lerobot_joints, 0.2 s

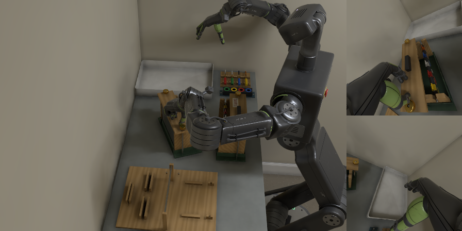R joints 87 58 -57 117 -109 96 -129, 471 -247 329, 0 0 -100, 100 1 0, 96, tips 15 -12 123, 21 106 124, 4 106 125, -13 107 122, -28 104 102. L joints 114 53 -121 122 66 -45 52, 460 154 176, 0 0 -100, -88 48 0, 32, tips 12 -27 123, 23 -75 126, 6 -75 125, -10 -40 66, -21 -39 59. Torso joints 447. Base. Camera -61 1376 1390, 30 -68 -67, -92 -40 -1
{"right_j1.pos": 87.1, "right_j2.pos": 58.2, "right_j3.pos": -57.4, "right_j4.pos": 116.7, "right_j5.pos": -108.8, "right_j6.pos": 96.2, "right_j7.pos": -128.8, "right_grip.pos": 100, "right_thumb_x.pos": 14.9, "right_thumb_y.pos": -12.0, "right_thumb_z.pos": 123.1, "right_index_x.pos": 21.1, "right_index_y.pos": 105.6, "right_index_z.pos": 124.2, "right_middle_x.pos": 3.9, "right_middle_y.pos": 106.3, "right_middle_z.pos": 125.3, "right_ring_x.pos": -12.5, "right_ring_y.pos": 106.7, "right_ring_z.pos": 121.6, "right_little_x.pos": -28.1, "right_little_y.pos": 104.4, "right_little_z.pos": 102.2, "left_j1.pos": 113.6, "left_j2.pos": 52.8, "left_j3.pos": -121.2, "left_j4.pos": 122.1, "left_j5.pos": 65.6, "left_j6.pos": -45.0, "left_j7.pos": 52.1, "left_grip.pos": 34, "left_thumb_x.pos": 11.9, "left_thumb_y.pos": -27.4, "left_thumb_z.pos": 123.0, "left_index_x.pos": 23.4, "left_index_y.pos": -74.7, "left_index_z.pos": 125.5, "left_middle_x.pos": 6.0, "left_middle_y.pos": -74.5, "left_middle_z.pos": 125.2, "left_ring_x.pos": -9.7, "left_ring_y.pos": -40.0, "left_ring_z.pos": 66.4, "left_little_x.pos": -21.4, "left_little_y.pos": -39.3, "left_little_z.pos": 59.3, "t1.pos": 447.3, "forward.pos": 0.0, "left.pos": 0.0, "turn_left.pos": 0.0}

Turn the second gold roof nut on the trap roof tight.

{"right_j1.pos": 87.1, "right_j2.pos": 58.1, "right_j3.pos": -57.4, "right_j4.pos": 116.7, "right_j5.pos": -108.8, "right_j6.pos": 96.3, "right_j7.pos": -128.7, "right_grip.pos": 100, "right_thumb_x.pos": 14.9, "right_thumb_y.pos": -12.0, "right_thumb_z.pos": 123.1, "right_index_x.pos": 21.1, "right_index_y.pos": 105.6, "right_index_z.pos": 124.2, "right_middle_x.pos": 3.9, "right_middle_y.pos": 106.3, "right_middle_z.pos": 125.3, "right_ring_x.pos": -12.6, "right_ring_y.pos": 106.7, "right_ring_z.pos": 121.6, "right_little_x.pos": -28.2, "right_little_y.pos": 104.3, "right_little_z.pos": 102.2, "left_j1.pos": 113.7, "left_j2.pos": 54.4, "left_j3.pos": -121.2, "left_j4.pos": 125.0, "left_j5.pos": 64.0, "left_j6.pos": -46.2, "left_j7.pos": 54.0, "left_grip.pos": 41, "left_thumb_x.pos": 19.9, "left_thumb_y.pos": -19.4, "left_thumb_z.pos": 124.0, "left_index_x.pos": 23.4, "left_index_y.pos": -74.7, "left_index_z.pos": 125.5, "left_middle_x.pos": 6.0, "left_middle_y.pos": -75.0, "left_middle_z.pos": 125.2, "left_ring_x.pos": -9.7, "left_ring_y.pos": -39.9, "left_ring_z.pos": 66.3, "left_little_x.pos": -21.3, "left_little_y.pos": -39.3, "left_little_z.pos": 59.4, "t1.pos": 447.3, "forward.pos": 0.0, "left.pos": 0.0, "turn_left.pos": 0.0}
